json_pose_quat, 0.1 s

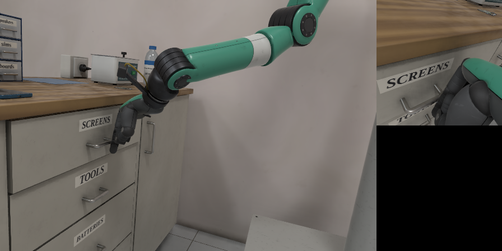R 593 379 28, 25 23 -94, 64 -77 -1, 0, tips 30 55 100, 26 59 153, 8 54 93. Camera 214 969 241, 30 -93 -19, -94 -32 10
{"arm": {"position": [0.593, 0.379, 0.028], "rotation": [0.065, -0.926, -0.334, -0.160], "gripper": 0.000, "thumb": [0.030, 0.055, 0.100], "index": [0.026, 0.059, 0.153], "middle": [0.008, 0.054, 0.093]}}

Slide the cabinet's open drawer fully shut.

{"arm": {"position": [0.603, 0.379, 0.028], "rotation": [0.064, -0.926, -0.334, -0.162], "index": [0.025, 0.062, 0.154], "middle": [0.008, 0.054, 0.094]}}
